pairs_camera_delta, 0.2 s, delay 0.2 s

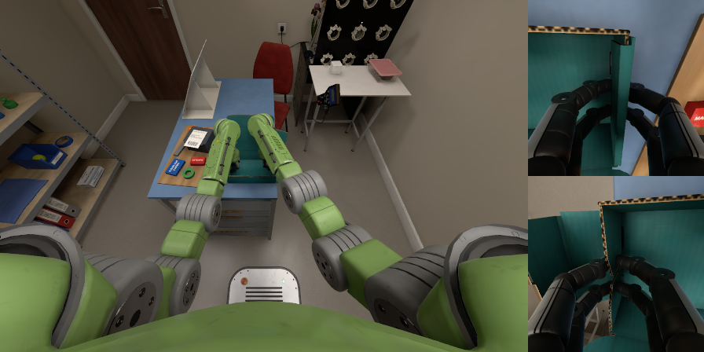R 49 -50 844, 24 53 81, -97 14 20, 0, tips 19 -7 146, 18 5 146, -18 4 145, -18 -8 145. L -167 -41 851, -14 48 86, -99 -6 -12, 2, tips 19 8 146, 18 -10 146, -18 -10 145, -18 9 146. Base. Head 0 57. Camera 1570, 0 -54 -84

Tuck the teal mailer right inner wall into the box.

R: position x=+1 y=-9 z=-15 rotation rx=-0.4 ry=-0.2 rz=-0.3 grip=+1 thumb thumb_x=+0 thumb_y=-1 thumb_z=+0 index index_x=+0 index_y=+1 index_z=+0 middle middle_x=+0 middle_y=+1 middle_z=+0 ring ring_x=+0 ring_y=-1 ring_z=+0 | L: position x=+1 y=+1 z=+1 rotation rx=+0.3 ry=-0.1 rz=+0.1 grip=-2 thumb thumb_x=+0 thumb_y=-31 thumb_z=-21 index index_x=+0 index_y=+43 index_z=-32 middle middle_x=+0 middle_y=+42 middle_z=-31 ring ring_x=+0 ring_y=-42 ring_z=-33 | base forward=+0 left=+0 turn_left=+0.0
